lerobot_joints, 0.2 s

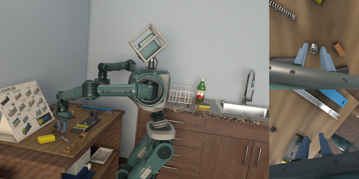R joints 125 72 -119 125 -79 87 -70, 356 -299 182, 0 0 -100, -86 -50 0, 25. L joints 90 18 -110 71 -83 71 -66, 541 95 32, -1 0 -100, 89 -47 0, 30. Torso joints 386. Base. Camera 185 1453 577, -4 -98 -19, -100 3 9
{"right_j1.pos": 125.1, "right_j2.pos": 71.7, "right_j3.pos": -119.2, "right_j4.pos": 125.0, "right_j5.pos": -78.9, "right_j6.pos": 87.5, "right_j7.pos": -70.0, "right_grip.pos": 23, "left_j1.pos": 89.8, "left_j2.pos": 18.3, "left_j3.pos": -109.5, "left_j4.pos": 71.2, "left_j5.pos": -83.2, "left_j6.pos": 71.5, "left_j7.pos": -65.9, "left_grip.pos": 28, "t1.pos": 386.3, "forward.pos": 0.0, "left.pos": 0.0, "turn_left.pos": 0.0}

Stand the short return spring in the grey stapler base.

{"right_j1.pos": 125.0, "right_j2.pos": 71.7, "right_j3.pos": -119.2, "right_j4.pos": 125.0, "right_j5.pos": -78.9, "right_j6.pos": 87.5, "right_j7.pos": -70.0, "right_grip.pos": 23, "left_j1.pos": 89.4, "left_j2.pos": 18.1, "left_j3.pos": -109.6, "left_j4.pos": 71.0, "left_j5.pos": -83.5, "left_j6.pos": 71.1, "left_j7.pos": -65.9, "left_grip.pos": 28, "t1.pos": 386.3, "forward.pos": 0.0, "left.pos": 0.2, "turn_left.pos": 0.0}
